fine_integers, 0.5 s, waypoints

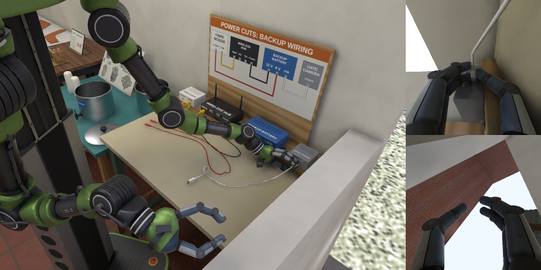R 532 -202 323, 93 35 -8, -26 81 53, 22, tips 0 -20 146, 12 19 147, -12 19 147. L 726 366 57, 93 -35 7, 12 13 -98, 4, tips 0 11 144, 12 -11 146, -12 -9 146. Base. Camera 593 -575 865, -20 77 -61, 96 27 2
53186,-20164,32345,1632,16865,6966,2223,0,-2045,14569,1151,1905,14666,-1152,1872,14690,72583,36638,5728,-8362,14515,-13899,397,0,1122,14361,1151,-1071,14593,-1152,-899,14604,0,0,0

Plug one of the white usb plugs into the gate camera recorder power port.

53168,-20141,32361,1626,16852,6964,2216,0,-2050,14565,1152,1832,14649,-1152,1819,14697,70609,37274,6148,-8344,14505,-13900,2226,0,2187,14588,1151,-1772,14693,-1152,-1778,14627,12,19,1
